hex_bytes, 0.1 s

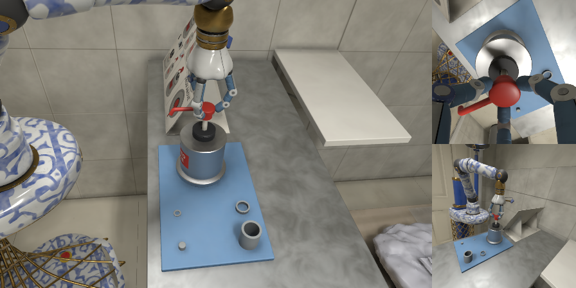R 16 426 560, 0 100 0, 61 0 -79, 35, tips 0 -24 145, 22 13 146, -23 13 146. Base. Camera 644, 6 69 72, 100 -9 0

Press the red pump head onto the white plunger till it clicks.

800800800800800800B878007DF80181B80A8017EC80B801800800800
